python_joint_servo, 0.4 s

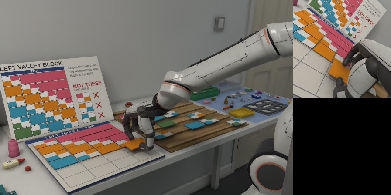R joints -21 -21 142 -50 26 51, 487 123 27, 13 0 -99, 99 -1 13, 26, tips 23 33 155, 24 97 157, 9 63 92, -14 60 82, -31 58 74. Torso joints 316. Base. Camera -243 666 479, 75 -60 -30, -62 -78 2
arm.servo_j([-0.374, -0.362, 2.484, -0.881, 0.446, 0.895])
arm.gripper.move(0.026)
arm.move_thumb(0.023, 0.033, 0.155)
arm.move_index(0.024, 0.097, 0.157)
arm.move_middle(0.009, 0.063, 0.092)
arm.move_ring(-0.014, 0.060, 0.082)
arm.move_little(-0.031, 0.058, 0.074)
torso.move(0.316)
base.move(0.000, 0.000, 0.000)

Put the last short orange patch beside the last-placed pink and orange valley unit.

arm.servo_j([-0.362, -0.355, 2.492, -0.868, 0.414, 0.881])
arm.gripper.move(0.010)
arm.move_thumb(0.024, 0.038, 0.154)
arm.move_index(0.025, 0.092, 0.156)
arm.move_middle(0.009, 0.064, 0.092)
arm.move_ring(-0.014, 0.061, 0.081)
arm.move_little(-0.030, 0.058, 0.074)
